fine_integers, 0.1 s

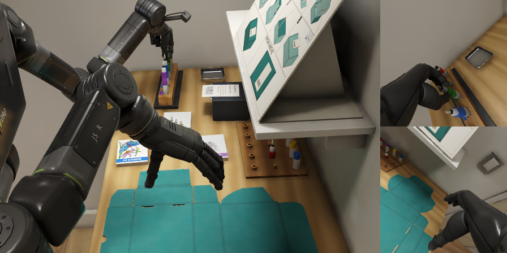R 408 -200 261, 0 0 -100, 100 0 0, 96, tips 15 -12 123, 21 106 124, 4 106 125, -13 107 122, -28 104 102. L 413 616 130, 0 0 -100, -23 -97 0, 9, tips 15 -35 123, 24 -60 125, 6 -58 124, -10 -41 58, -21 -40 53. Base. Camera 384 -882 807, 5 84 -54, 99 -9 -5
40793,-19989,26120,22219,22205,59,9600,1494,-1205,12306,2111,10566,12424,395,10633,12532,-1254,10669,12162,-2815,10436,10223,41322,61645,13040,-31182,3594,-17,892,1483,-3529,12325,2378,-6024,12506,560,-5817,12364,-964,-4075,5815,-2117,-3999,5277,0,0,0

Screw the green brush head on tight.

40741,-19967,26146,22223,22208,63,9600,1492,-1200,12307,2112,10562,12425,393,10631,12533,-1256,10666,12164,-2815,10434,10224,41233,61710,13047,-29711,10153,-27,0,1629,-4474,12014,2204,-5291,12291,567,-5524,12224,-969,-4168,5651,-2114,-4094,5105,-9,-4,-1
